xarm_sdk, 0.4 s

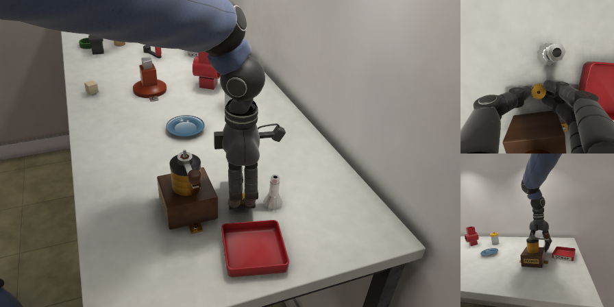R 781 -520 24, 0 0 -100, -41 -91 0, 19, tips 0 -22 176, 15 20 178, -15 19 177. Base. Camera 408 -1071 618, 43 68 -59, 85 -53 2
arm.set_servo_cartesian([780.6, -519.8, 23.5, -179.9, -0.2, -24.4])
arm.set_gripper_position(107)
arm.move_thumb(0.0, -21.7, 175.8)
arm.move_index(15.2, 20.5, 177.6)
arm.move_middle(-15.2, 19.5, 177.3)
base.move(0.0, 0.0, 0.0)

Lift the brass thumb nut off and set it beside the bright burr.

arm.set_servo_cartesian([780.4, -519.5, 23.9, -179.9, -0.2, -24.4])
arm.set_gripper_position(161)
arm.move_thumb(0.0, -27.2, 176.0)
arm.move_index(15.2, 25.9, 177.8)
arm.move_middle(-15.2, 24.7, 177.4)
base.move(0.2, 0.1, 0.0)
